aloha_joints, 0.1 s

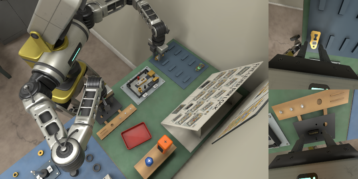R joints 99 37 -104 142 -92 79 -46, 249 -106 51, 0 0 -100, -49 -87 0, 61. L joints 80 62 -87 109 84 -87 104, 416 280 26, -1 0 -100, 84 -55 0, 38. Torso joints 381. Base. Camera 551 -396 896, -20 43 -88, 95 31 -6
[1.403, 1.082, -1.516, 1.896, 1.470, -1.511, 1.809, 0.35, 1.733, 0.644, -1.815, 2.471, -1.610, 1.378, -0.811, 0.55, 0.381, 0.000, 0.000, 0.000]

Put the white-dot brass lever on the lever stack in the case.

[1.387, 1.080, -1.523, 1.893, 1.455, -1.493, 1.809, 0.35, 1.733, 0.644, -1.815, 2.471, -1.610, 1.378, -0.811, 0.55, 0.381, 0.000, 0.000, 0.000]
